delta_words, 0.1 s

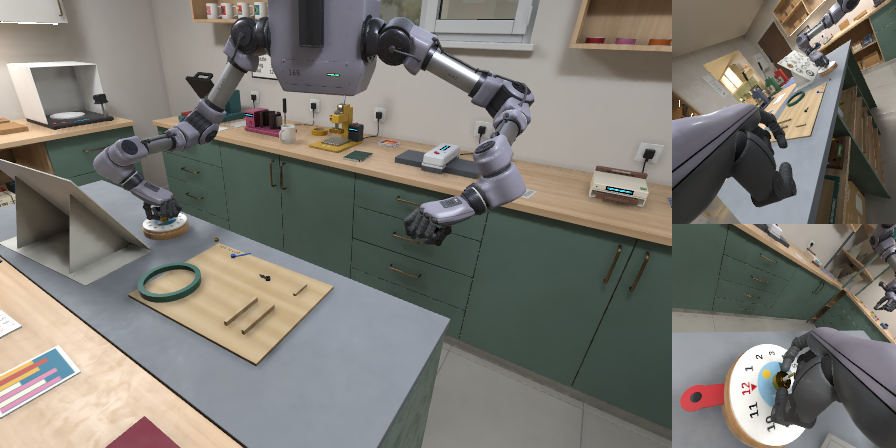R -526 534 1044, 0 100 0, 99 0 14, 11, tips 15 27 108, 22 64 109, 5 43 74, -11 40 66, -27 37 59. L 204 430 752, -34 94 -3, 94 34 10, 10, tips 15 -29 108, 22 -64 109, 5 -44 74, -11 -40 66, -27 -38 59. Base. Camera 1453, 1 46 89, 100 -2 0

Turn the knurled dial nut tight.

R left 1 down 1 near 1 cw 19 close 2t501504498i500495498m500500499r500500500l500500499 L right 0 open 1t500500500i500501500m500500500r500501500l500500500
